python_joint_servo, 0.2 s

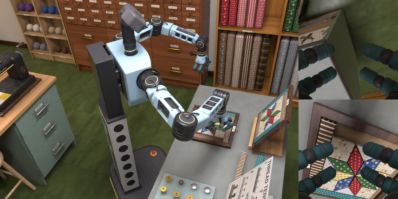R joints 101 93 -115 127 -99 79 58, 347 -366 83, 0 1 -100, -92 40 0, 32, tips 19 -24 109, 19 24 109, -19 24 109, -19 -24 109. L joints 89 29 -104 77 -88 75 77, 544 143 65, 0 0 -100, 88 48 0, 30, tips 19 23 109, 19 -23 109, -19 -23 109, -19 23 109. Torso joints 647. Base. Camera -296 -1291 1250, 23 73 -64, 92 -38 -10
right.servo_j([1.764, 1.627, -2.006, 2.209, -1.723, 1.381, 1.010])
right.gripper.move(0.032)
right.move_thumb(0.019, -0.024, 0.109)
right.move_index(0.019, 0.024, 0.109)
right.move_middle(-0.019, 0.024, 0.109)
right.move_ring(-0.019, -0.024, 0.109)
left.servo_j([1.545, 0.505, -1.814, 1.347, -1.539, 1.313, 1.336])
left.gripper.move(0.030)
left.move_thumb(0.019, 0.023, 0.109)
left.move_index(0.019, -0.023, 0.109)
left.move_middle(-0.019, -0.023, 0.109)
left.move_ring(-0.019, 0.023, 0.109)
torso.move(0.647)
base.move(0.000, 0.000, 0.000)

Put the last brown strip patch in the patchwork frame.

right.servo_j([1.737, 1.759, -1.981, 2.112, -1.729, 1.379, 0.882])
right.move_index(0.019, 0.023, 0.109)
left.servo_j([1.578, 0.719, -1.836, 1.610, -1.574, 1.308, 1.385])
